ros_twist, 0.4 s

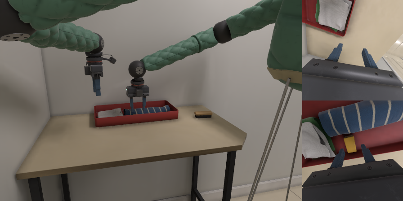R 794 67 66, 0 0 -100, -42 -91 0, 51. L 807 285 194, 1 0 -100, -95 31 -1, 61. Base. Camera -55 697 417, 73 -62 -28, -65 -76 0

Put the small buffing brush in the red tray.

right_twist: {linear: {x: -0.027, y: -0.038, z: 0.056}, angular: {x: 0.00, y: 0.00, z: 0.17}}
right_gripper: {position: 0.051}
left_twist: {linear: {x: 0.000, y: 0.000, z: 0.000}, angular: {x: 0.00, y: 0.00, z: 0.00}}
left_gripper: {position: 0.061}
cmd_vel: {linear: {x: 0.000, y: 0.000}, angular: {z: 0.000}}
